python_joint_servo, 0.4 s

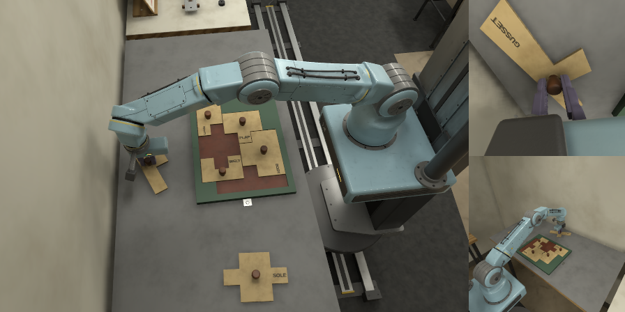R joints -7 66 -7 49 -15 77 67, 755 47 22, 0 0 -100, -100 -3 0, 20. Torso joints 519. Base. Camera 561 608 921, -6 -52 -85, -99 12 0
arm.servo_j([-0.114, 1.146, -0.124, 0.853, -0.260, 1.351, 1.167])
arm.gripper.move(0.020)
torso.move(0.519)
base.move(0.000, 0.000, 0.000)

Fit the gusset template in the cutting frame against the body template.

arm.servo_j([-0.114, 1.136, -0.126, 0.853, -0.263, 1.364, 1.162])
arm.gripper.move(0.010)
